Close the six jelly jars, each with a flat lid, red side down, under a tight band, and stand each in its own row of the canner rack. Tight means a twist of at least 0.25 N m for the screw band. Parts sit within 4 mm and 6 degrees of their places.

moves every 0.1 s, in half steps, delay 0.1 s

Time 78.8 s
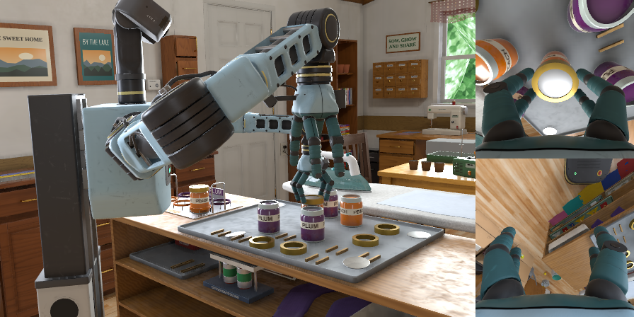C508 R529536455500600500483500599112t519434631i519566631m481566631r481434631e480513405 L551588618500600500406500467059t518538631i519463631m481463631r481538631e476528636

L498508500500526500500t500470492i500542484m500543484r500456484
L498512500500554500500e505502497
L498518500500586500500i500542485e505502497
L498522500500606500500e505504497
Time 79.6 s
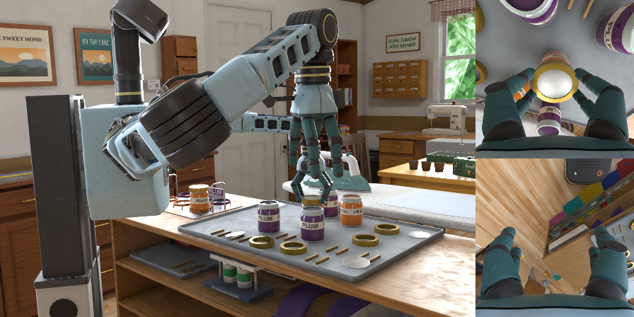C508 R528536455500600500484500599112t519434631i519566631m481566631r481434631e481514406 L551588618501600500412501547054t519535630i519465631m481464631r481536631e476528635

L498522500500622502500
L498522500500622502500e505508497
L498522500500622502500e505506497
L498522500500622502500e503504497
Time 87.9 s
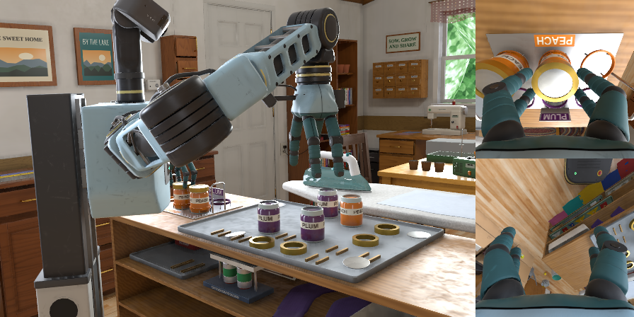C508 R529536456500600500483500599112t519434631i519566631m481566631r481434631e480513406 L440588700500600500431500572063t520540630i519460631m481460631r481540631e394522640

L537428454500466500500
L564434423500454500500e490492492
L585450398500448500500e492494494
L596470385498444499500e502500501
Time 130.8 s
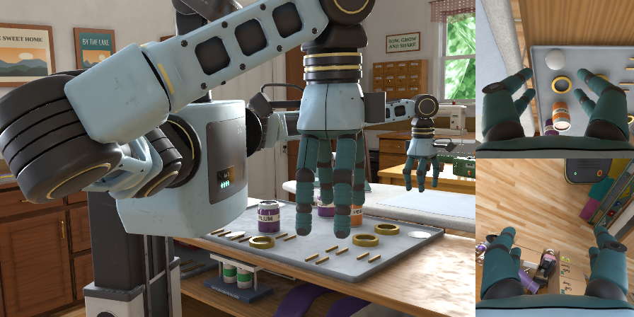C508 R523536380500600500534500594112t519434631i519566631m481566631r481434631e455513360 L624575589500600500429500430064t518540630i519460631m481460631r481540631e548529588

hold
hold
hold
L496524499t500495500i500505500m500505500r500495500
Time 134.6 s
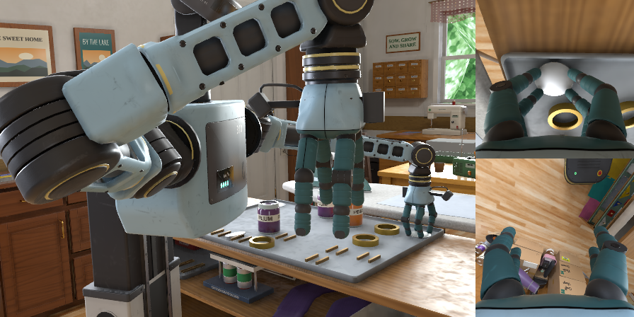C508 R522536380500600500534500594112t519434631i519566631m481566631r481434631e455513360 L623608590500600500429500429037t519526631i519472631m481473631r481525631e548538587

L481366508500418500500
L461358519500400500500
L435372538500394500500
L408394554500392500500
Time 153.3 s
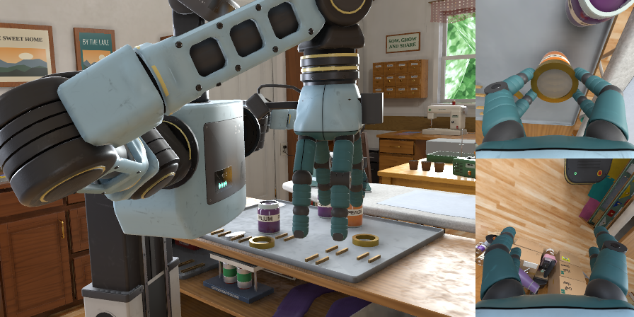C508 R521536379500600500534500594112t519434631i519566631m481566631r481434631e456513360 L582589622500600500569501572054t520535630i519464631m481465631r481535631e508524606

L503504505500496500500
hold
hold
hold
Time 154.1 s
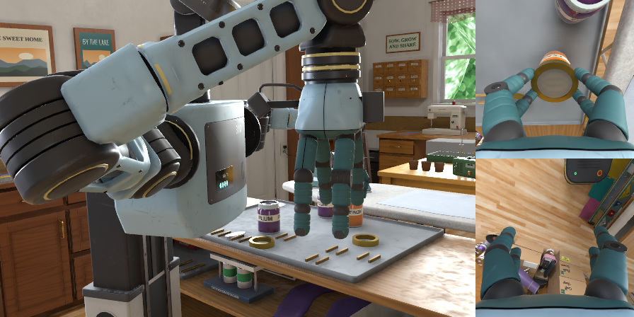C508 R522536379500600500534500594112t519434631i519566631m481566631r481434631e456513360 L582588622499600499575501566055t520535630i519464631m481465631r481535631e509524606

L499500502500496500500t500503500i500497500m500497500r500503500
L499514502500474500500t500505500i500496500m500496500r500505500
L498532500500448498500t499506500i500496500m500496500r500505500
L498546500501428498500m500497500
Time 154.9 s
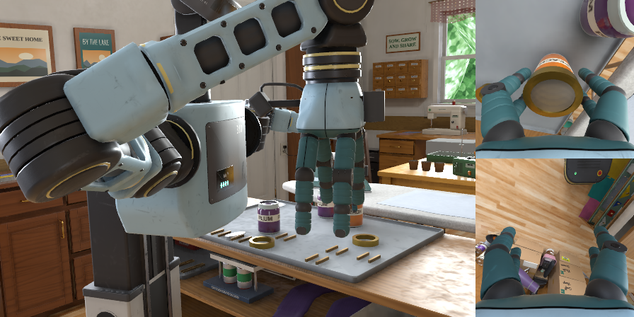C508 R522536380500600500534500594112t519434631i519566631m481566631r481434631e456513360 L582596623500600500541500591068t519542631i519457631m481458631r481542631e509524606

hold
hold
Lt500495500i500506500m500506500r500494500
hold
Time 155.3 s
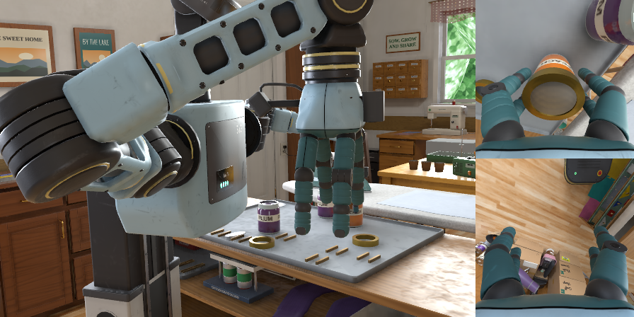C508 R522536380500600500534500594112t519434631i519566631m481566631r481434631e456513360 L582597623500600500536500593067t519542631i519458631m481458631r481542631e510524606

Lt500495500
Lt500495500i500505500m500505500r500495500
Lt500495500i500500501m500505500r500495500
Lt500495500m500500501r500495500
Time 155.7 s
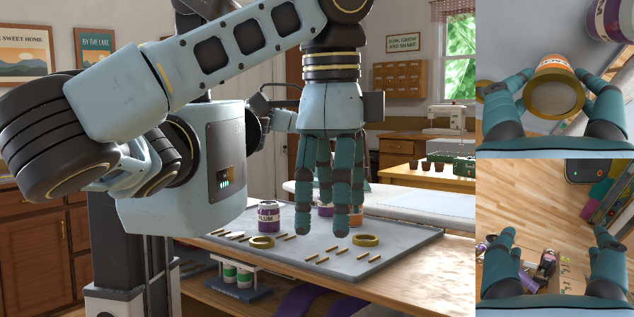C508 R522536380500600500534500594112t519434631i519566631m481566631r481434631e456513360 L582597623500600500537500593056t519535631i519463631m481464631r481535631e510524606

Lt500499500i500502500m500502500r500499500
Lt500489498i500520497m500519497r500483497
Lt500479494i500536489m500536489r500468490
Lt500471490i500545482m500545482r500458483
L498496500t499472491i500543483m500543483
L498476500502494500500
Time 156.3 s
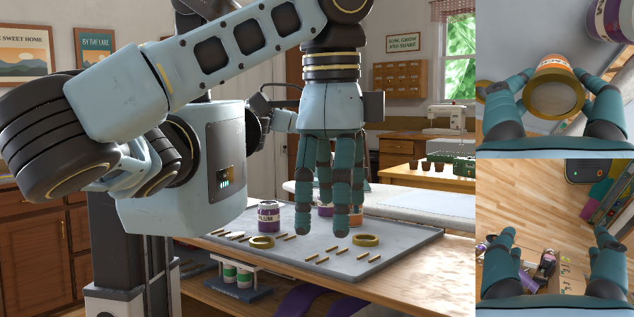C508 R522536380500600500534500594112t519434631i519566631m481566631r481434631e456513360 L582597623500600500537500593051t520533630i519465631m481466631r481532631e510524606

L496452501502482500500
L495416503500448500500
L490388509500414500500e480496501
L477376526500386498500
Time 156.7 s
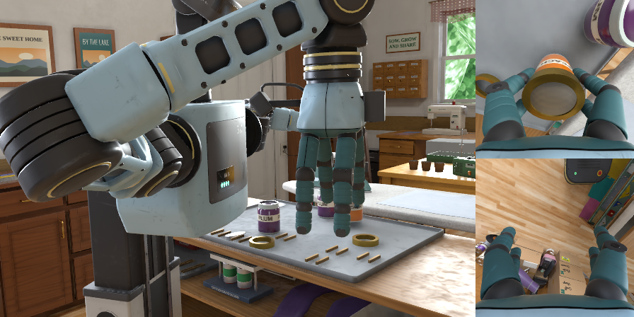C508 R522536380500600500534500594112t519434631i519566631m481566631r481434631e456513360 L582591623500600500527500596051t519532630i519465631m481466631r481532631e508523607

L462382548500374500500
L445404572500370500500
L432426588498370500500
L427448599500370500500
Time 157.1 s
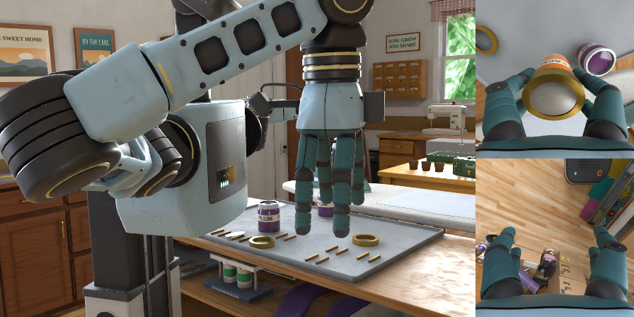C508 R522536380500600500534500594112t519434631i519566631m481566631r481434631e455513360 L577572630500600500462500592051t519532630i519465631m481466631r481532631e504521607

L423464602500374500500
L429478593500388500500
L440486578500406500500
L460492550500440500500
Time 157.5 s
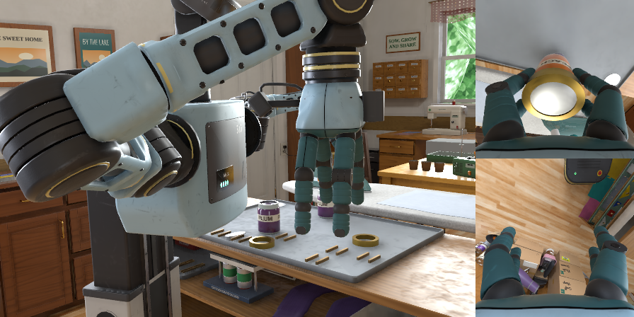C508 R522536380500600500534500594112t519434631i519566631m481566631r481434631e456513360 L566566646500600500410500544051t519532630i519465631m481466631r481532631e501519607

L479494523502468500500
hold
hold
hold
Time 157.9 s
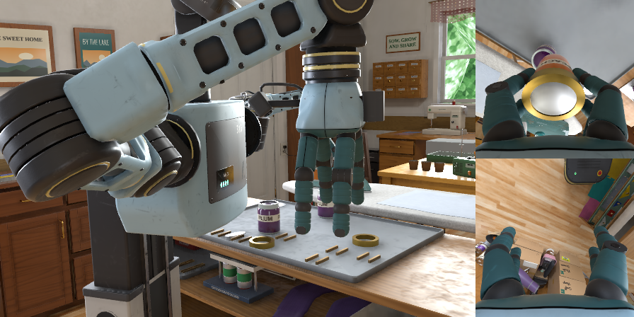C508 R522536380500600500534500594112t519434631i519566631m481566631r481434631e455513360 L561565653500600500402500518051t519532630i519465631m481466631r481532631e501519607

hold
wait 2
L495494497
hold
hold
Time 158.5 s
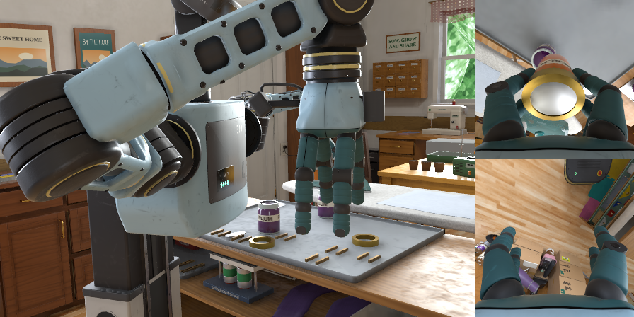C508 R522536380500600500534500594112t519434631i519566631m481566631r481434631e456513360 L561565653500600500402500518051t519532630i519465631m481466631r481532631e500519607

hold
L498496499
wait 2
B498501501
B491503505
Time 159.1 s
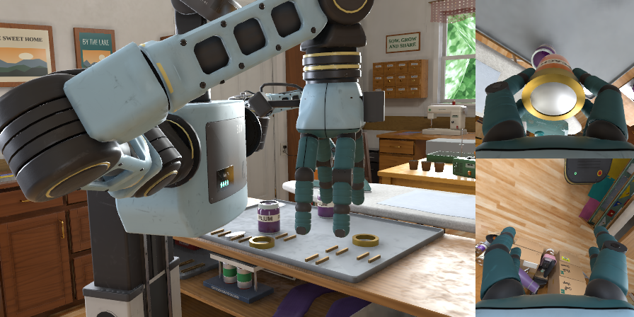C508 R522536380500600500534500594112t519434631i519566631m481566631r481434631e456513360 L561565653500600500402500518051t519532630i519465631m481466631r481532631e500519607

B480506512
B469509518
B459513524
B450515529
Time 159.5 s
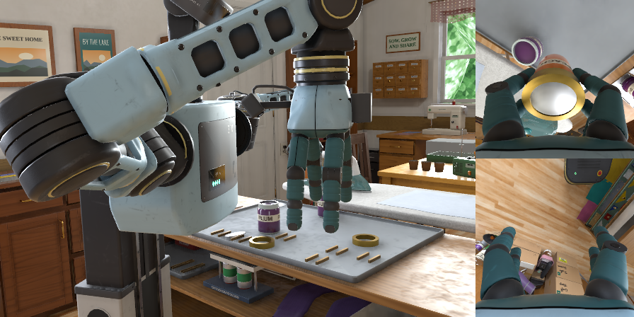C508 R519536387500600500531500595112t519434631i519566631m481566631r481434631e453513364 L548565662500600500401500514051t519532630i519465631m481466631r481532631e491519612

B443517533
B437518536
B434519538
B432520540
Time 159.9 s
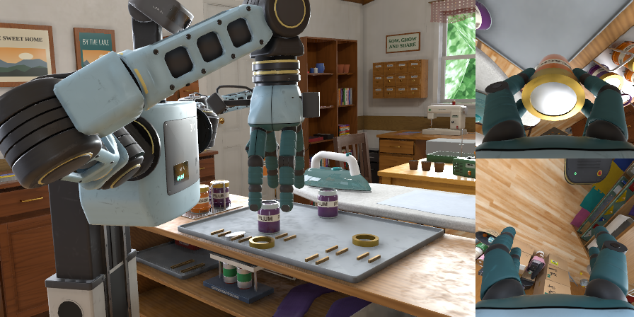C508 R508536408500600500522500598112t519434631i519566631m481566631r481434631e445513378 L510566684500600500400500505051t519532630i519465631m481466631r481532631e461519628

B432520540
B433519539
B437518536
B443517533
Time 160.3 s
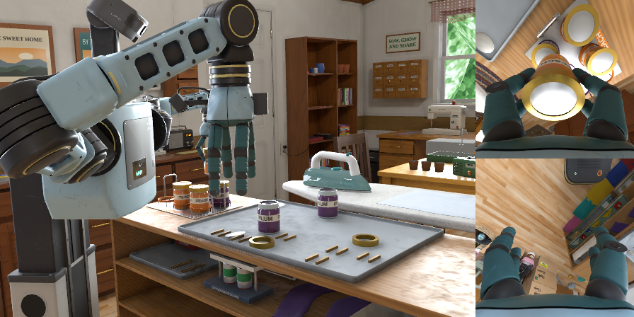C508 R493535430500600500511500599112t519434631i519566631m481566631r481434631e435513393 L464566705500600500400500494051t519532630i519465631m481466631r481532631e421519643

B450515529
B459513524
B468510518
B479507512
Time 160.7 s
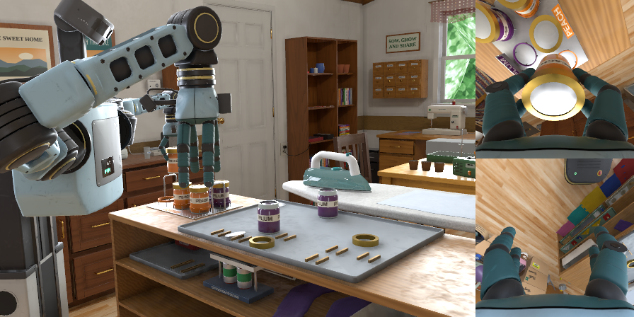C508 R480535445500600500503500600112t519434631i519566631m481566631r481434631e425513404 L430565716501600500401501486051t519532630i519465631m481466631r481532631e390519652

B490503506
hold
hold
hold
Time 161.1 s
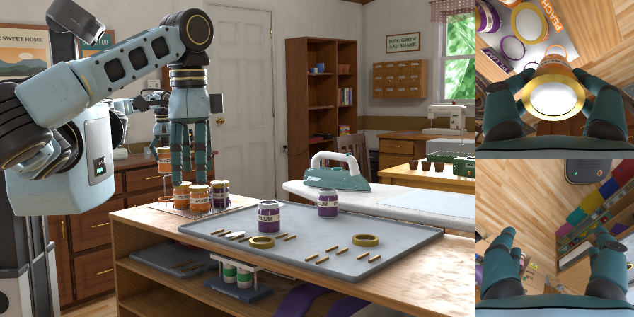C508 R478536447500600500501500600112t519434631i519566631m481566631r481434631e422513406 L424565718501600500401501484051t519532630i519465631m481466631r481532631e382519654

hold
Lt499474492
hold
hold
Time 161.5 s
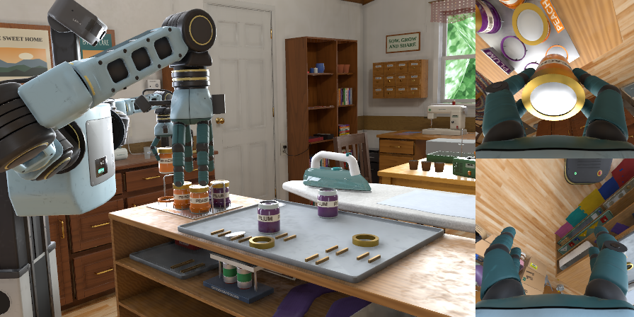C508 R478536447500600500501500600112t519434631i519566631m481566631r481434631e422513406 L424565718500600500401500484051t519532630i519465631m481466631r481532631e383519654

hold
L491522498
L485550499
L484584500
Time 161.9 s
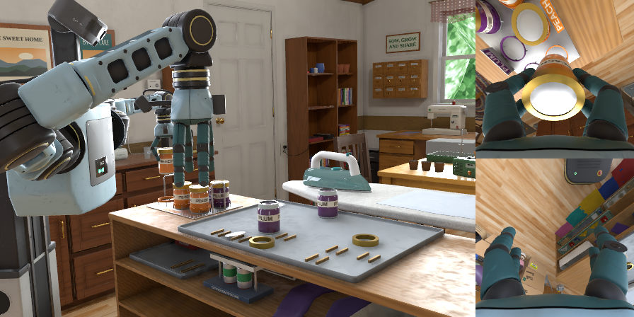C508 R479536447500600500501500600112t519434631i519566631m481566631r481434631e422513406 L424567718500600500401500484051t519532630i519465631m481466631r481532631e382519654

L489598498
L495598497
L499588496
L499564496
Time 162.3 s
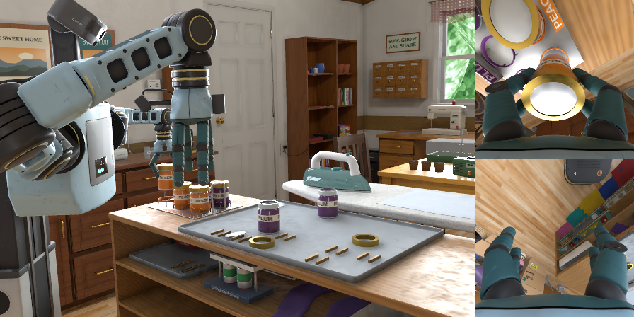C508 R479536447500600500501500600112t519434631i519566631m481566631r481434631e422513406 L423584718500600500401500484051t519532630i519465631m481466631r481532631e381522653

L497542497
L497530497
L497528497
L497528497
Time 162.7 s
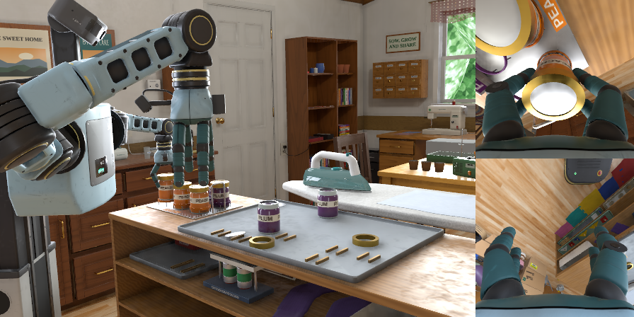C508 R479536447500600500501500600112t519434631i519566631m481566631r481434631e422513406 L423593718500600500401500484051t519532630i519465631m481466631r481532631e382524654

L500524498
L498514499
hold
hold
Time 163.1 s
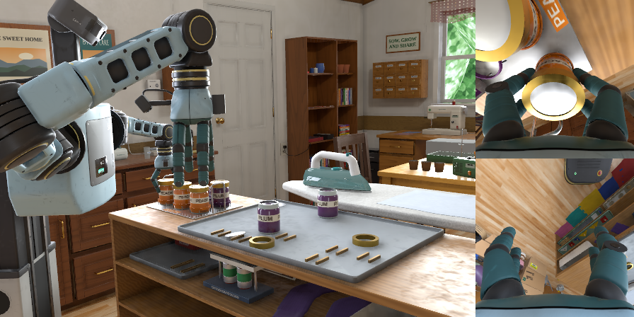C508 R479536447500600500501500600112t519434631i519566631m481566631r481434631e422513406 L423597718500600500401500484051t519532630i519465631m481466631r481532631e383525654

hold
L498496499t500480495i500534489m500533489r500469489
Lt500493499i500512498m500512498r500489498
L500498498t500501500i500499500m500499500r500501500
Lt500503500i500497500m500497500r500503500
Lt500505500i500495500m500495500r500505500
Lt499506500i500494500m500494500r500507500
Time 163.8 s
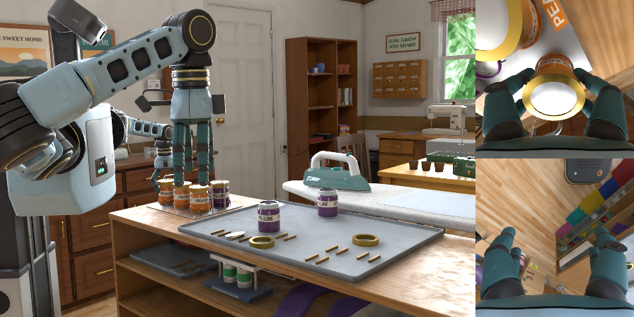C508 R479536447500600500501500600112t519434631i519566631m481566631r481434631e422513406 L423597718500600500401500484056t520535630i519463631m481463631r481534631e383525654

Lt499506500r500507500
Lt499503500i500499500m500499500r500504500
L498494499i500501500r500501500
L498472499i500502500
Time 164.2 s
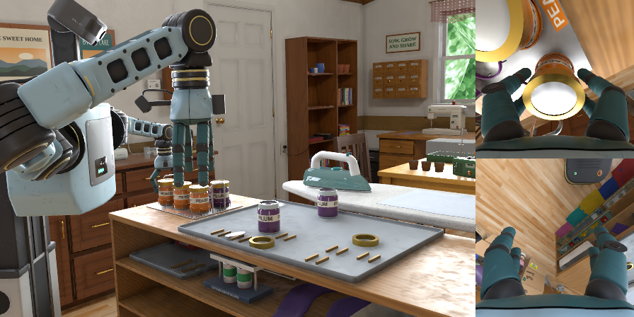C508 R479536447500600500501500600112t519434631i519566631m481566631r481434631e422513406 L423597718500600500401500484067t519541630i519458631m481459631r481541631e383525654

L498448499500494500500
L500432498500464500500
L501430498500428500500
L504438499500394500500
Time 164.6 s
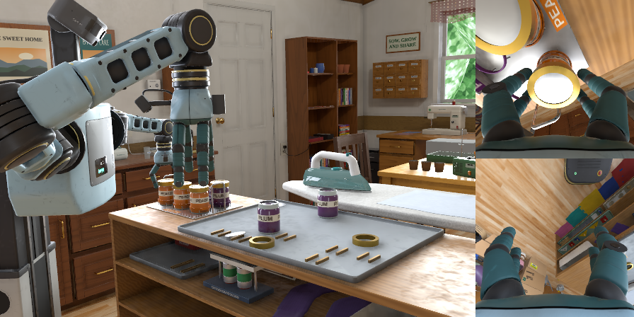C508 R479536447500600500501500600112t519434631i519566631m481566631r481434631e422513406 L423591718500600500402500479065t518541630i519459631m481459631r481541631e382524654

L506448501500376500500
L509458504500366500500
L514464505500364498500
L520468506500362498500e520498508
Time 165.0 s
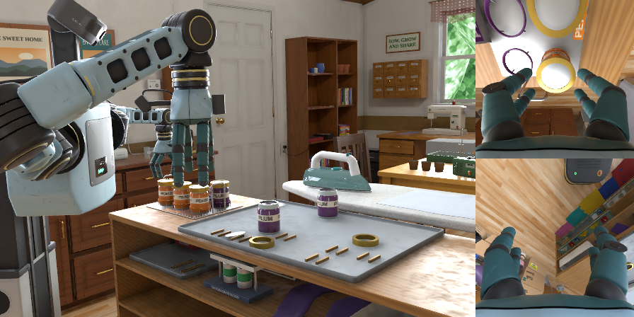C508 R479536447500600500501500600112t519434631i519566631m481566631r481434631e422513406 L424582718500600501434500425065t518541630i519459631m481460631r481541631e382521654

L522470507500362498500e525502511
L527474508500362500500
L529480510500362500500
L531484511500364500500
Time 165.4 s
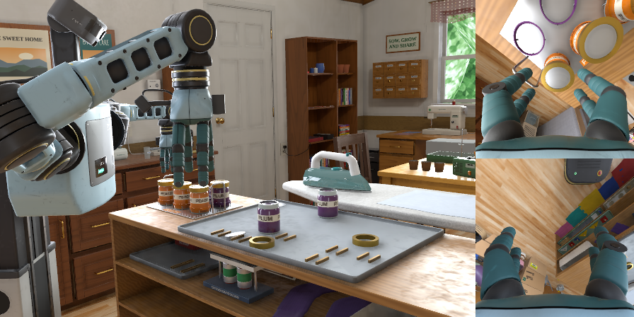C508 R479536447500600500501500600112t519434631i519566631m481566631r481434631e422513406 L427577720500600500507500400065t518541630i519459631m481460631r481541631e386521655

L532488513500366500500
L529492512502380500500
L525496509502400500500
L515498505502434500500
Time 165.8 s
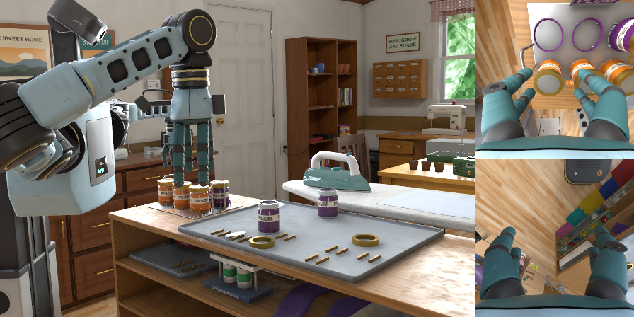C508 R479536447500600500501500600112t519434631i519566631m481566631r481434631e422513406 L433575722500600500574500433065t518541630i519459631m481460631r481541631e393521657

hold
hold
hold
hold
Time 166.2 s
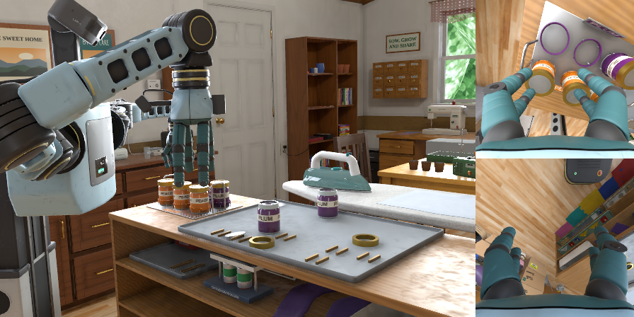C508 R479536447500600500501500600112t519434631i519566631m481566631r481434631e422513406 L435575723500600500590500457065t518541630i519459631m481459631r481541631e395521657

B501500499
B506501491
B516503475
L503498497 B527504457
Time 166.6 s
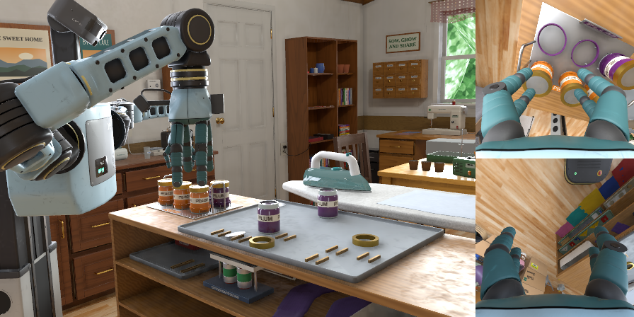C508 R478535446500600500503500600112t519434631i519566631m481566631r481434631e422513406 L439574722501600500590500456065t518541630i519459631m481459631r481541631e397521657

B537505443
B543505434
B545506430
B543505433
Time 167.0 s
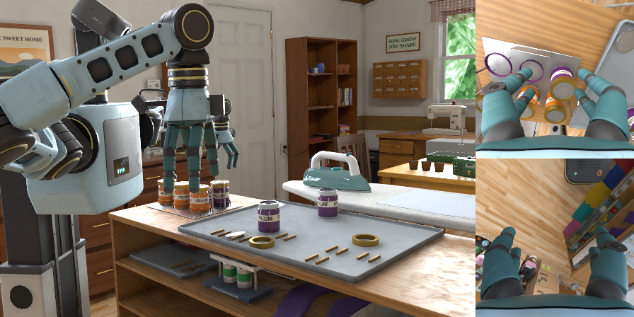C508 R479536434500600500519500598112t519434631i519566631m481566631r481434631e417513404 L486575712500600500581500441065t518541630i519459631m481460631r481541631e429521656

B537505441
B528504455
B517503472
hold
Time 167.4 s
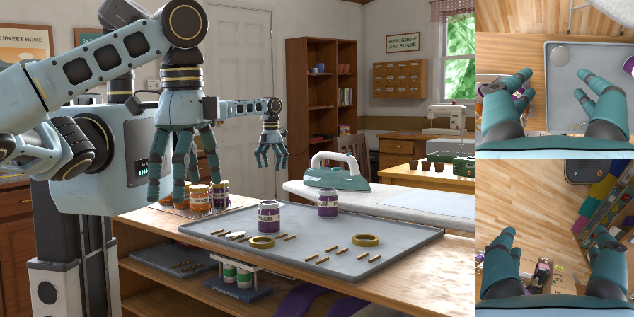C508 R478536422500600500534500594112t519434631i519566631m481566631r481434631e410513402 L527575696500600500571501430065t518541630i519459631m481460631r481541631e465521649

hold
hold
hold
hold
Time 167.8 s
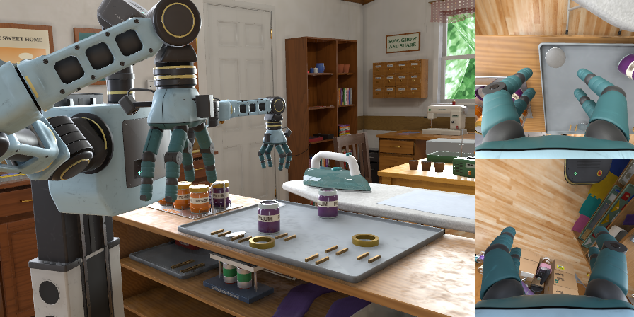C508 R476535422500600500535500594112t519434631i519566631m481566631r481434631e410513402 L528574696500600500571500429065t518541630i519459631m481459631r481541631e468521647

hold
hold
hold
L496524501t500496500i500504500m500504500r500496500
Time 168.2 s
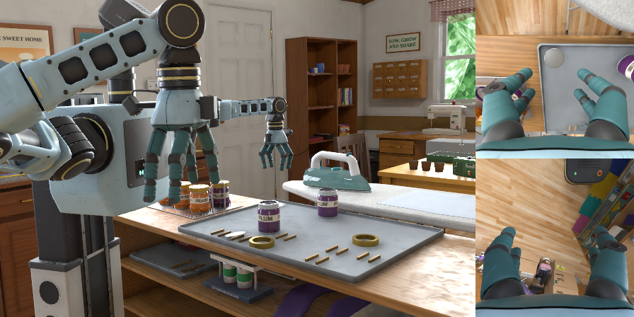C508 R477536421500600500535500594112t519434631i519566631m481566631r481434631e410513402 L529575695500600500571500429065t518541630i519459631m481460631r481541631e469521647

L498554500t500494500i500505500m500505500r500495500
L500592500i500505500m500505500r500495500
L500612500t500495500i500505500m500505500r500495500
L498610500t500494500i500509499m500509499r500491499
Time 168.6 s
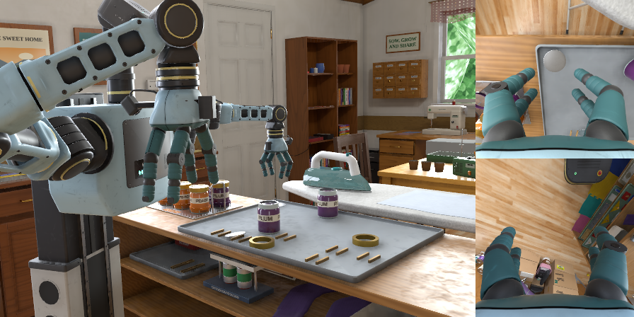C508 R477536421500600500535500594112t519434631i519566631m481566631r481434631e410513402 L529584695500600500570500429055t518535630i519464631m481464631r481536631e469523647

L496592501t500498500i500503500m500503500r500497500
L496558501t500494500i500510499m500510499r500490499
Lt500501501i500498501m500498501r500502501
Li500498500
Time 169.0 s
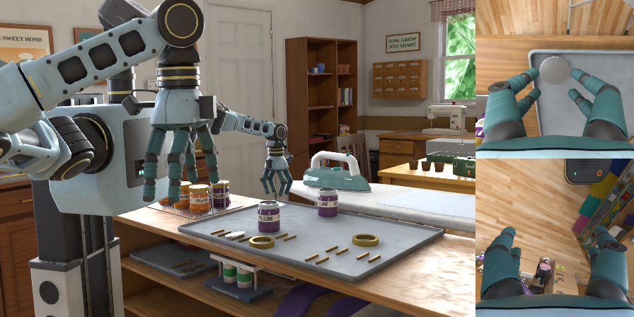C508 R477536422500600500535500594112t519434631i519566631m481566631r481434631e410513402 L529599696500600500571500429043t518530631i519471631m481471631r481529630e473526647

hold
Lt500502500
L498498499m500499500r500501500
L498508499
L498522499
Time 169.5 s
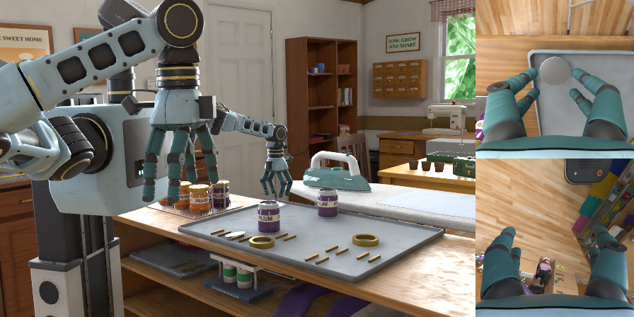C508 R477536421500600500535500594112t519434631i519566631m481566631r481434631e410513402 L529600696500600500571500429049t518533631i519467631m481467631r481533631e473526647

L498538499
L496546499
L498542499
L498530499
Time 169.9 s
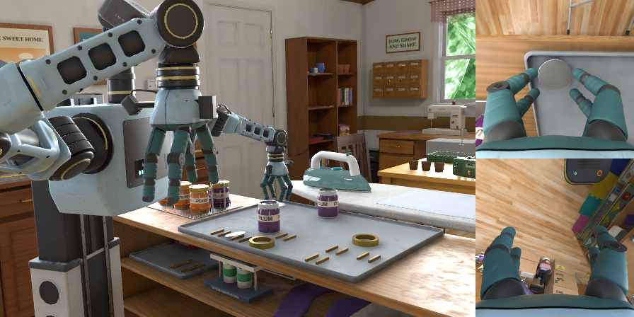C508 R477536421500600500535500594112t519434631i519566631m481566631r481434631e410513402 L529605696500600500571500429050t518533631i519467631m481467631r481533631e475527646

L498518500
hold
hold
hold
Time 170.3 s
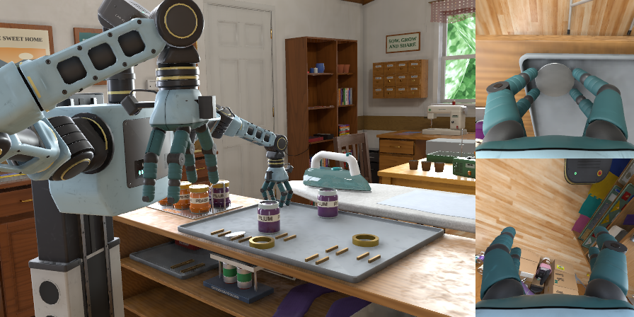C508 R477536421500600500535500594112t519434631i519566631m481566631r481434631e410513402 L529609696500600500571500429050t518534631i519467631m481467631r481533631e477528646

L498502499
Lm500499500
hold
hold
